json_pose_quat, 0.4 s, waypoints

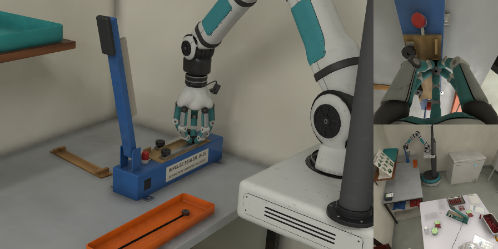R 562 -128 900, 0 0 -100, -64 77 0, 19, tips 0 -18 145, 18 -6 145, 11 14 145, -10 14 145, -16 -5 145. Base. Camera -454 1107 1498, 61 -72 -33, -75 -66 5
{"arm": {"position": [0.562, -0.128, 0.900], "rotation": [0.000, 0.341, -0.940, 0.002], "gripper": 0.019, "thumb": [0.000, -0.018, 0.145], "index": [0.018, -0.006, 0.145], "middle": [0.011, 0.014, 0.145], "ring": [-0.010, 0.014, 0.145], "little": [-0.016, -0.005, 0.145]}, "base": [0.000, 0.000, 0.000]}

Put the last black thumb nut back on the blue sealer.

{"arm": {"position": [0.562, -0.128, 0.898], "rotation": [0.002, -0.081, -0.997, 0.002], "gripper": 0.004, "thumb": [0.000, -0.010, 0.141], "index": [0.005, 0.001, 0.137], "middle": [0.003, 0.004, 0.138], "ring": [0.000, 0.003, 0.137], "little": [-0.005, -0.005, 0.139]}}
